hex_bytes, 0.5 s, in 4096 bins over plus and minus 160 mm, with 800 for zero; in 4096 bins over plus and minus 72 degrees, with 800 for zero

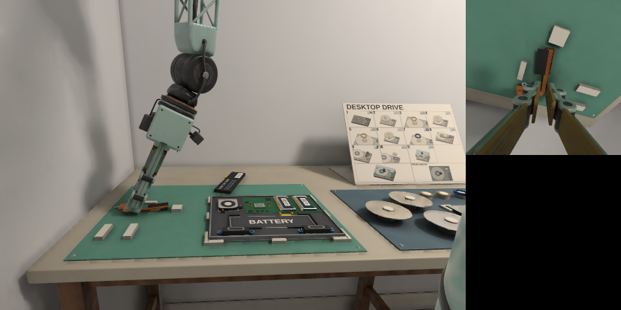R -233 257 533, -42 90 -14, 26 -3 -96, 12. Base. Camera 288, 0 25 97, 100 -1 0

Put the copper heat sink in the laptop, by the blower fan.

7E78007CE800800800FFF800800800
